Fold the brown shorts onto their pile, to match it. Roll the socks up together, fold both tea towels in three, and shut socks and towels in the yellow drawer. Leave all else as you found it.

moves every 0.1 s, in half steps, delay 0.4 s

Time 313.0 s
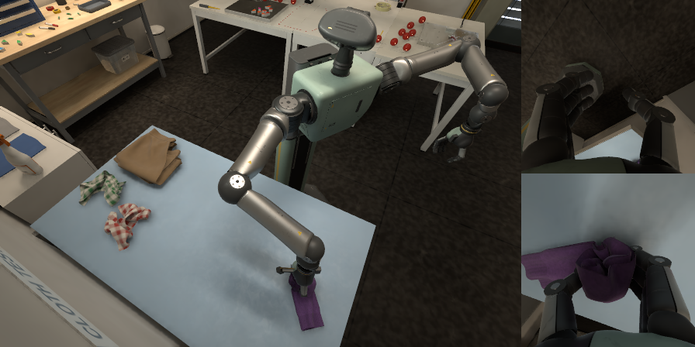C552 R538749310501600490494510599022t500477643i523517645m500517646r477517646e480649354 L705706436500600500528500404044t500531645i523470646m500470647r477470647e707622508

hold
Rt500505499i500496500m500496499r500497500
Rm500496499
Rm500495499r500497500
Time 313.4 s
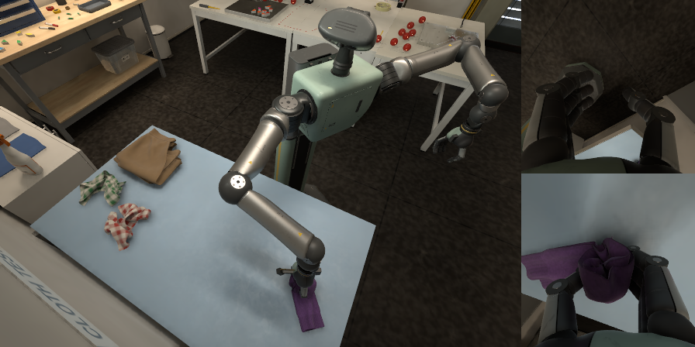C552 R538749309501600490494510599017t500480643i523514645m500514646r477514645e480649353 L705706436500600500528500404044t500531645i523470646m500470647r477470647e707622508

Rt500505499i500497499
Ri500497499r500497499
Rm500495499
Ri500496499
Rt500505499
hold
R499498502
R497490505503502499500t500506498m500494498r500497499
R494482510505504499500
R497480517509506501500
R502484524512508500500
R508490530512508500500
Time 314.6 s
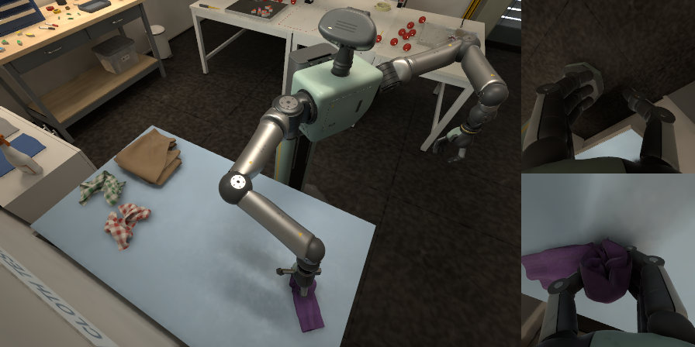C552 R538748309500600490495510599015t500480644i523511646m500513646r477512645e480649354 L706706436500600500528500404044t500531645i523470646m500470647r477470647e707622508

R511494537512510500500
R516496543510510499500
R519496546510510499500
R519496546510510499500e511490493
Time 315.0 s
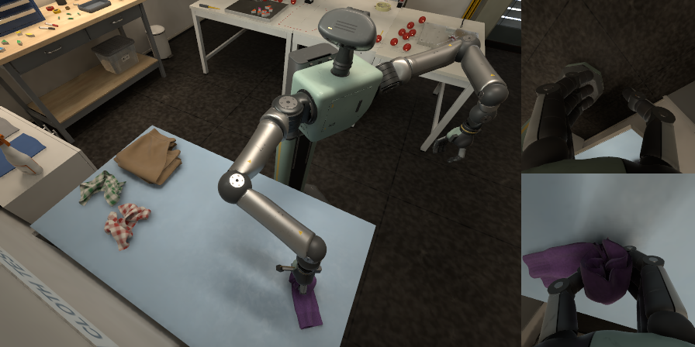C552 R538745313500600497500503600014t500481644i523511646m500513646r477511645e480648353 L705706436500600500528500404044t500531645i523470646m500470647r477470647e707622508

R517498545512510500500e513480494
R515496544512510500500e514484492
R514498543513510498500e508488495 Le501500494
R514498543514508497500e505490499
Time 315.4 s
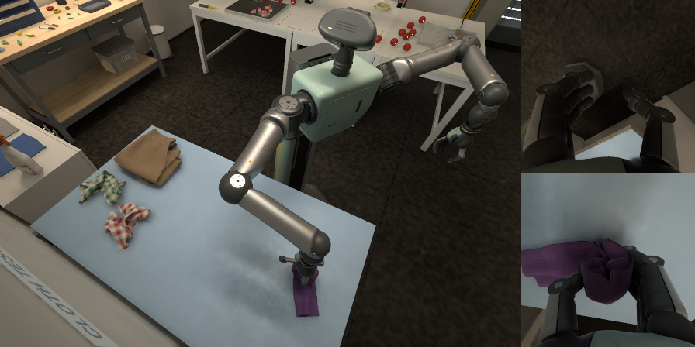C552 R542744323501600505507495600014t500481643i523511646m500513646r477511645e481648353 L705706436500600500528500404044t500531645i523470646m500470647r477470647e707622508

R511496544514508497500
R513494545514510497500
R511498544513510498500r500498500
R512498542513508498500
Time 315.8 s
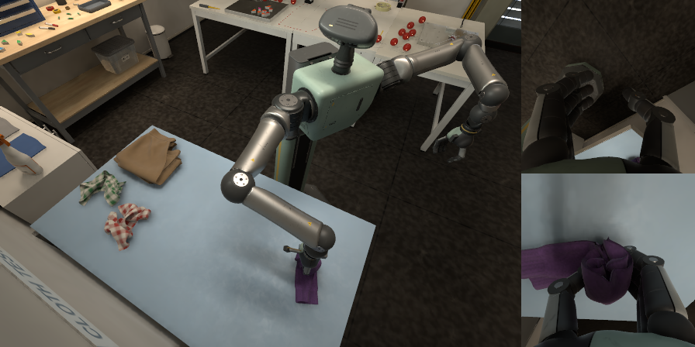C552 R545744332502599514514486598014t500481643i523511646m500513646r477511645e483645352 L705706436500600500528500404044t500531645i523470646m500470647r477470647e707622508

R511498539514508497500
R511496537515508495500
R509496536518506494500r500497499
R507496535523506493500
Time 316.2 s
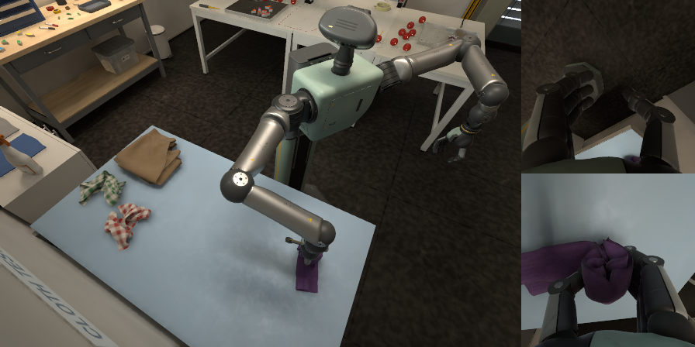C552 R548744343505597524521475595014t500481643i523511646m500513646r477511646e482646352 L705706436500600500528500404044t500531645i523470646m500470647r477470647e707622508

R506494532526504492500
R504494524526504492500
R502494515527504493500
R501496505527502493500e525500489
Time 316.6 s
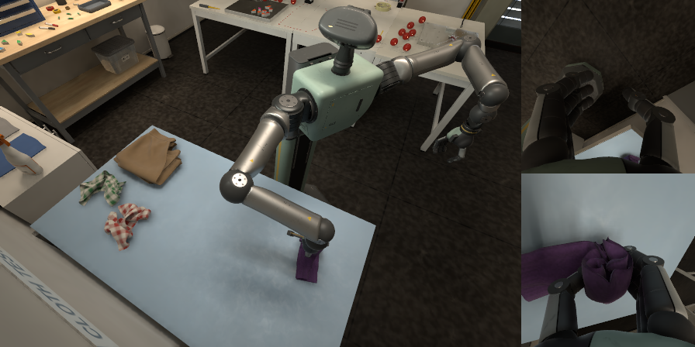C552 R551743350510593534524464590014t500481643i523511646m500513646r477511646e481647353 L706706436500600500528500404044t500531645i523470646m500470647r477470647e707622508

R499496497526500492500t500505499
R495496492527500490500i500497499e536492482
R493498491528500491500e547492479
R491500483526500492500e556498477
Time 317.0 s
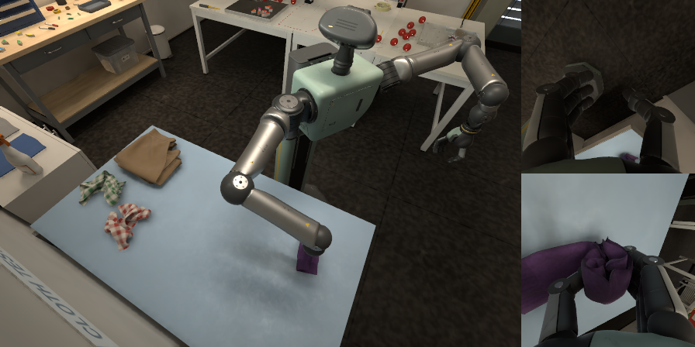C552 R552742355516583554524444579013t500481643i523511646m500513646r477510646e484648352 L705706436500600500528500404044t500531645i523470646m500470647r477470647e707622508

R492504479526500492500e570506477
R494506480522500495500e574506477
R495506481515500495500e566506484
R496502488507500497500
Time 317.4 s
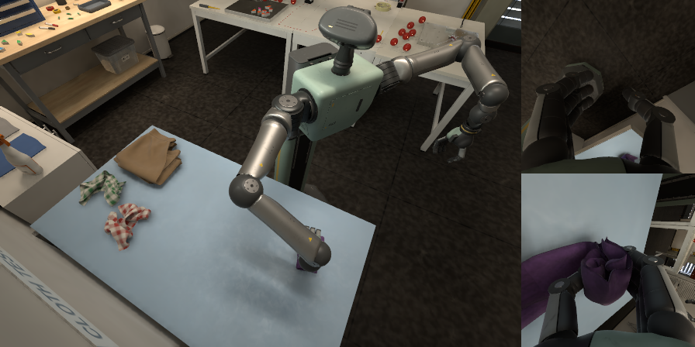C552 R551741353521570568520429567013t500482643i523511645m500513646r477510646e493647348 L706706436500600500528500404044t500531645i523470646m500470647r477470647e707622508

hold
hold
hold
R497502498493500503500
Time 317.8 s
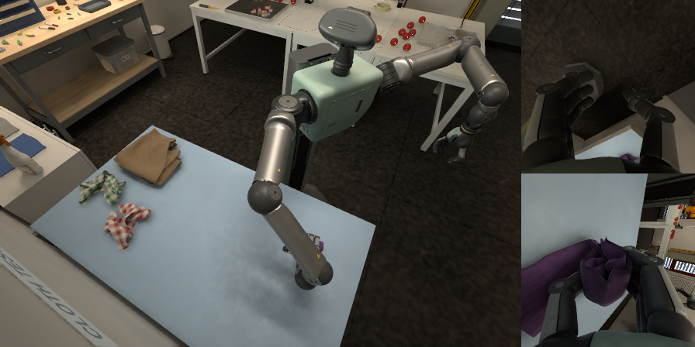C552 R550742348524559577517419557013t500482643i523510645m500513646r477510646e504648345 L706706436500600500528500404044t500531645i523470646m500470647r477470647e707622508

R496506495487500506500
R495506497480500506500
R497506498474500508500
R497504498472500509500
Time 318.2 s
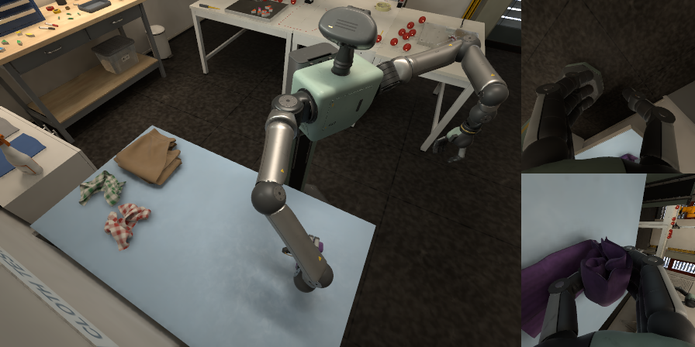C552 R550743348523561576518421558013t500482643i523510645m500513646r477510646e504648345 L706706436500600500528500404044t500531645i523470646m500470647r477470647e707622508

R499500497472500509500
R501498498481500505500t500505498
hold
hold
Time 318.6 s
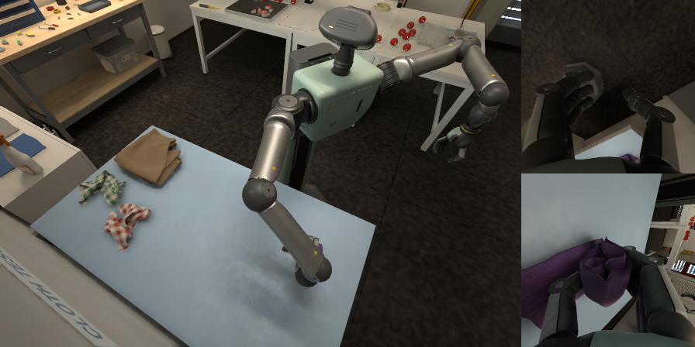C552 R549744347520572566521431569013t500482643i523510645m500513646r477510646e494646347 L705706436500600500528500404044t500531645i523470646m500470647r477470647e707622508

R497500498486500503500t500505499m500495499
R497500498473500507500t500497501i500507502m500504501r500507502
R497498498469500509500t500481502i500523502m500522501r500522502
R497498498469500509500t500471501i500529502m500532501r500529502
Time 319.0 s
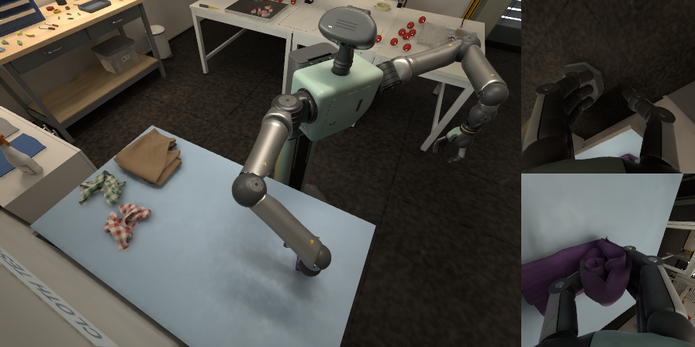C552 R549745346517580558523440576013t500482643i523510645m500512646r477510646e491644349 L706706436500600500528500404044t500531645i523470646m500470647r477470647e707622508

R500498496472500509500t500472500i500530499m500528499r500530499
R500498496475500506500i500520499m500519499r500521499
R498500496481500505500t500486499m500509499
R496500495484500504500t500490499
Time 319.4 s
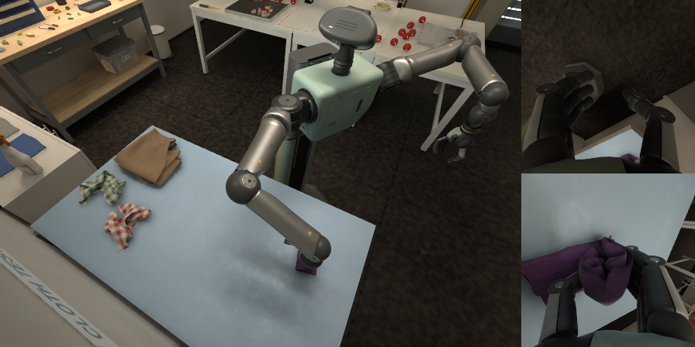C552 R549745345512590542526456586032t500474645i523523648m500523648r477522648e485642351 L705706436500600500528500404044t500531645i523470646m500470647r477470647e707622508

R496500495488500504500
R498500496491500504500
R498500496492500502500t500502501
R498498496492500502500t500504501
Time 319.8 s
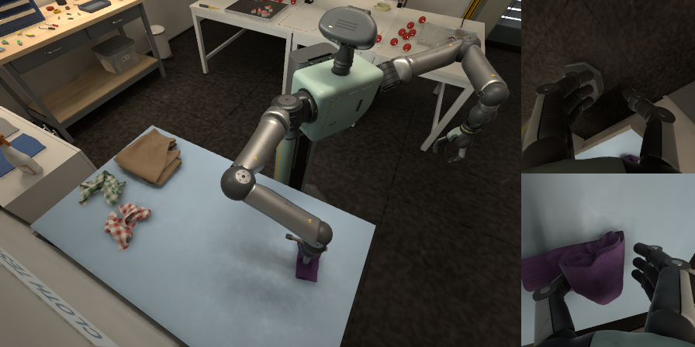C552 R548745343508596526528473592078t500451645i523547647m500547647r477547647e482641352 L706706436500600500528500404044t500531645i523470646m500470647r477470647e707622508

R496498495492500502500
R496498495495500501500
R496498495496500502500
R496498495496500502500
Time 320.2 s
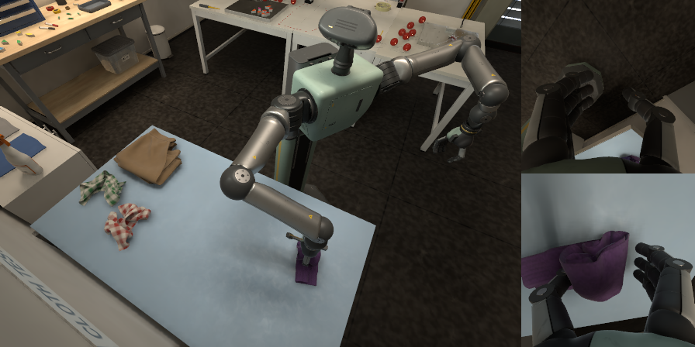C552 R548745342506598519529481594082t500447645i523547647m500547647r477548647e482641352 L706706436500600500528500404044t500531645i523470646m500470647r477470647e707622508

R498498496495500501500
R498498496
R496498495497500501500
R496498495497500501500
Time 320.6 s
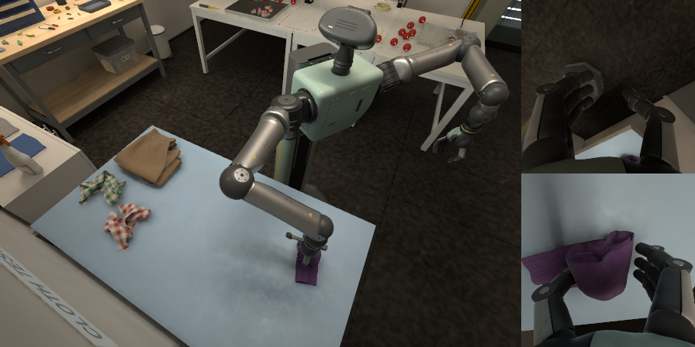C552 R548745340504599514529485595080t500450645i523548647m500547647r477548647e482640352 L705706436500600500528500404044t500531645i523470646m500470647r477470647e707622508

R498500496497500501500
R498500496
hold
hold
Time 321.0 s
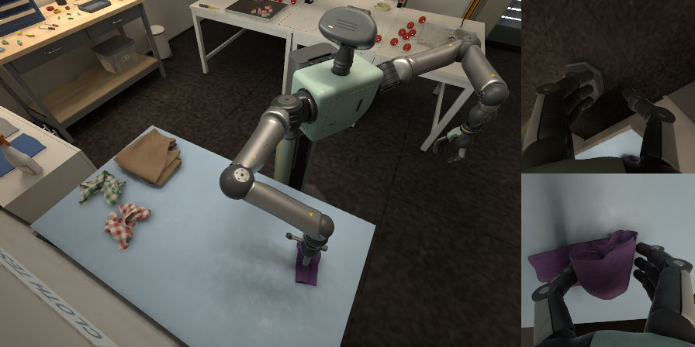C552 R547745339503599512529488595079t500450645i523548647m500547647r477548647e482640352 L706706436500600500528500404044t500531645i523470646m500470647r477470647e707622508

hold
R504490498507498497500
R509482493518498494500
R508482491523500493500
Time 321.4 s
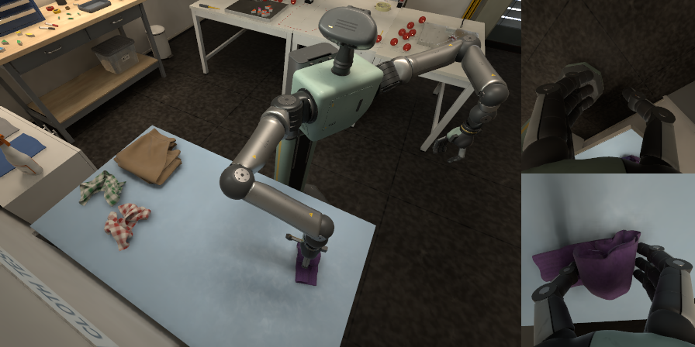C552 R547745338503599511529489595079t500450645i523548647m500547647r477548647e482640352 L706706436500600500528500404044t500531645i523470646m500470647r477470647e707622508

R502484492526500492500
R498484492526500492500
R495484490526500492500e523494488
R493484489528500491500
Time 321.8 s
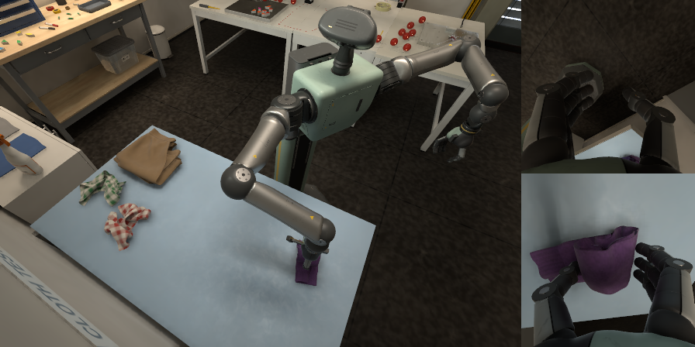C552 R548742337506597521528478593079t500450645i523548647m500548647r477548647e484640352 L706706436500600500528500404044t500531645i523470646m500470647r477470647e707622508

R495486485527500493500
R494494482523500493500
R492498481519500492500
R493500489511500497500
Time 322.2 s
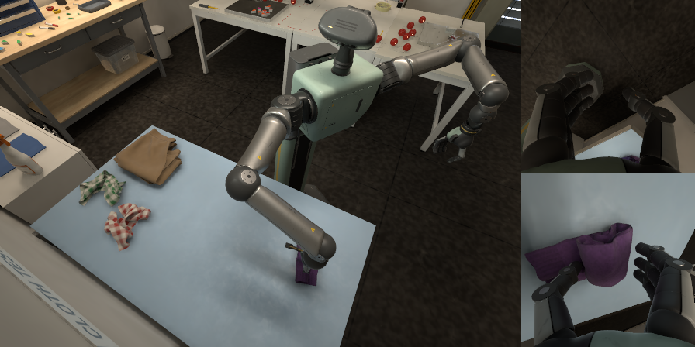C552 R548739335512590541526457587079t500450645i523548647m500548647r477548647e489639350 L705706436500600500528500404044t500531645i523470646m500470647r477470647e707622508

hold
R499498502500500500500
hold
hold
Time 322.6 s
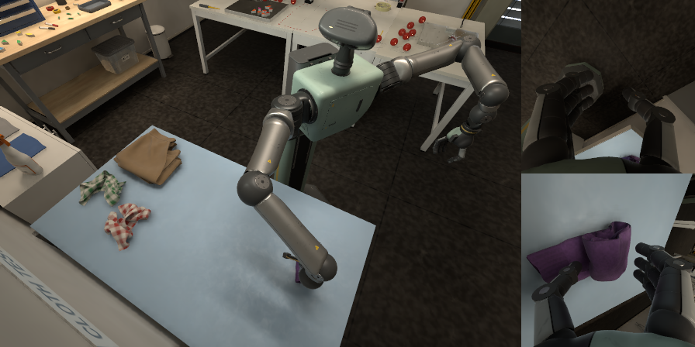C552 R547738331516583553523445580079t500450645i523548647m500548647r477548647e496640347 L706706436500600500528500404044t500531645i523470646m500470647r477470647e707622508

R499504502495500501500t500501500i500499500m500499500r500499500
R499508502489500503500t500505500i500495500m500495500r500496500
R501508503486500503500t500508500i500492500m500492500r500492500
R501506503486500503500t500511500i500489500m500489500r500489500
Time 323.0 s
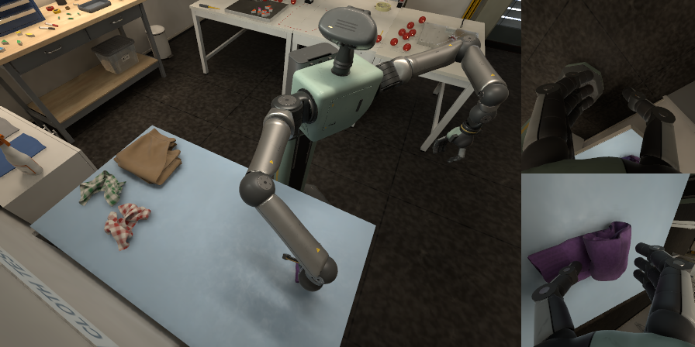C552 R547738332516583553523444580079t500450645i523548647m500548647r477548647e496641347 L705706436500600500528500404044t500531645i523470646m500470647r477470647e707622508

R500504504486500503500t500509500i500488500m500488500r500488500
R498504503486502503500t500508500i500495500m500495500r500490500
R498506503488502504500t500504500i500495500m500495500r500495500
R500506504488500504500t500505500i500496500m500496500r500497500
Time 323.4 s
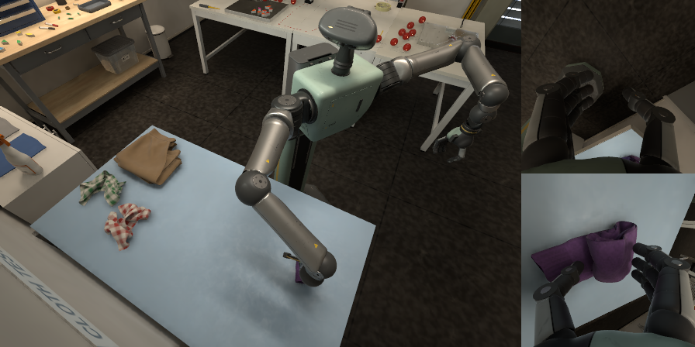C552 R547740332513589544525454585063t500458645i523539647m500539647r477539647e493640348 L705706436500600500528500404044t500531645i523470646m500470647r477470647e707622508

R501506503486500503500t500501500i500499500m500499500
R501504503486500503500t500505499i500498499m500498499r500497499
R500504504486500503500t500502500i500499500m500499500r500499500
R500504504488500504500t500503500r500499500
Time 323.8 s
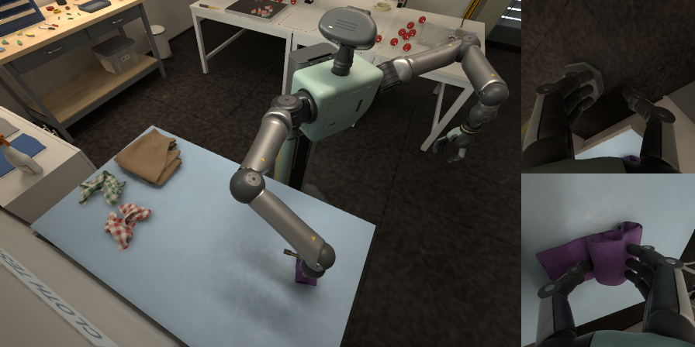C552 R547742332511593536527463589051t500464645i523533647m500533647r477532647e489640349 L705706436500600500528500404044t500531645i523470646m500470647r477470647e707622508

R500502504492500502500t500505499i500497500m500497500r500497500
Rt500501500i500499500m500499500r500501500
Rr500501500
hold
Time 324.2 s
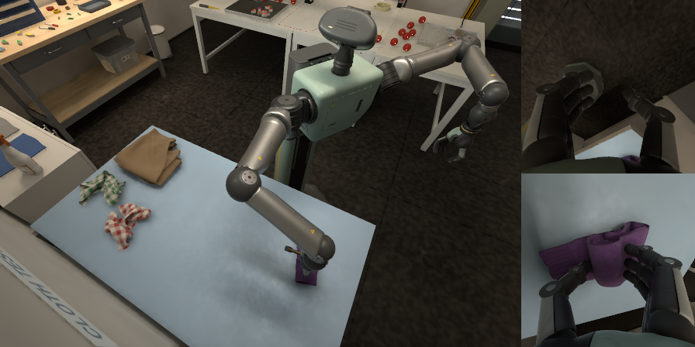C552 R547743332508596527528472592047t500466645i523532647m500532647r477531647e487640350 L705706436500600500528500404044t500531645i523470646m500470647r477470647e707622508

hold
R497502501499500502500t500502500i500498500m500498500r500498500
R497504501t500505500i500495500m500495500r500495500
R497504501497500501500
R499504502497500501500t500505500i500495500m500495500r500495500
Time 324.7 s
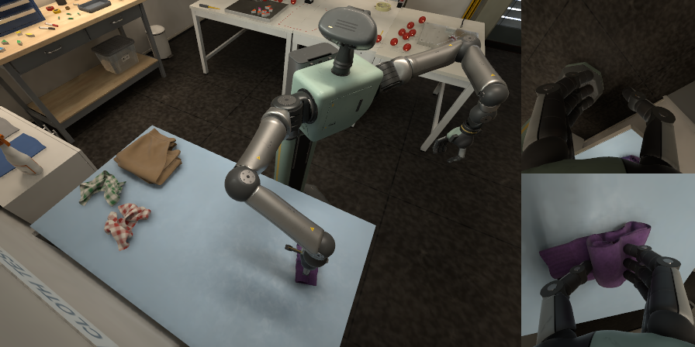C552 R547743332508596526528472592045t500468645i523531647m500531647r477531647e486640351 L706706436500600500528500404044t500531645i523470646m500470647r477470647e707622508

R499504502497500501500t500505500i500495500m500495500r500495500
R499502502497500501500t500505500i500495500m500495500r500495500
R497502501t500505500i500495500m500495500r500495500
R498502499t500505500i500495500m500495500r500495500
